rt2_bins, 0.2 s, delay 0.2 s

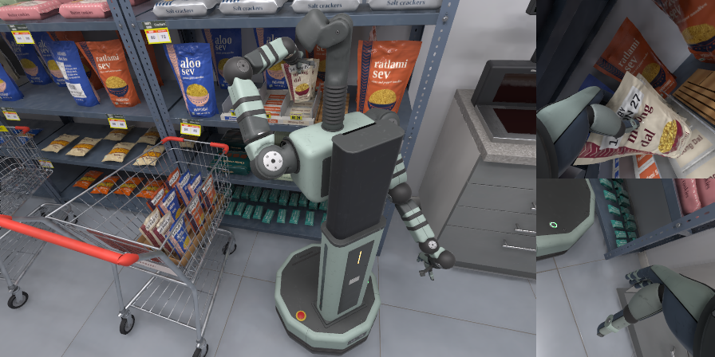R -214 -355 447, -19 -13 -97, 94 -30 -15, 81, tips 13 -10 103, 18 89 104, 3 90 105, -11 90 102. L 520 -147 1132, 28 -23 -93, -73 58 -37, 6, tips 13 -29 105, 18 -47 105, 3 -48 105, -11 -43 102. Base. Camera -583 460 1631, 70 -26 -67, -41 -91 -8

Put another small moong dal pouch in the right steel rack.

0 128 128 128 128 128 128 0 128 128 128 128 128 128 128 128 128 128 128 128 142 116 120 128 128 128 255 128 128 128 128 128 128 128 128 128 128 128 128 128 128 128
